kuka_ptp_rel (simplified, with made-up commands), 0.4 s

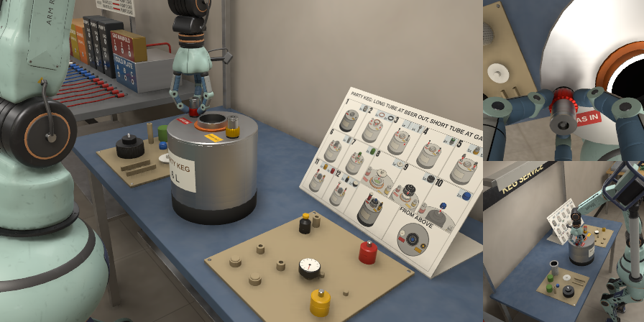R joints -18 2 116 -4 53 156, 357 119 226, 0 0 -100, -71 -71 0, 25, tips 0 -20 146, 18 10 146, -18 10 146. Torso joints 222. Base. Camera -136 -755 556, 53 73 -43, 81 -59 1

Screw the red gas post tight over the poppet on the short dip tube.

PTP_REL {A1 -0.08, A2 0.12, A3 -0.12, A4 0.02, A5 -0.01, A6 7.76}
GRIP(27.2)
SET_thumb({thumb_x 0.0, thumb_y -14.0, thumb_z 5.0})
SET_index({index_x 17.8, index_y 10.1, index_z 8.4})
SET_middle({middle_x -16.3, middle_y 10.6, middle_z 8.1})
